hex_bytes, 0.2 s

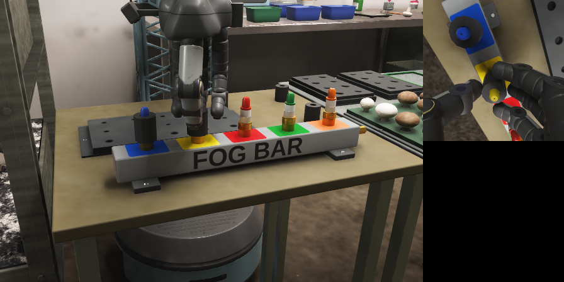R -22 188 572, 0 100 0, 11 0 99, 32, tips 0 -26 176, 30 7 173, 0 29 179, -30 11 174. Camera 293, 0 39 92, 100 0 0

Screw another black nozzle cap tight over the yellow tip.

800802800800800802B4A80079B8068008CC82D80082F7FA8008A4821
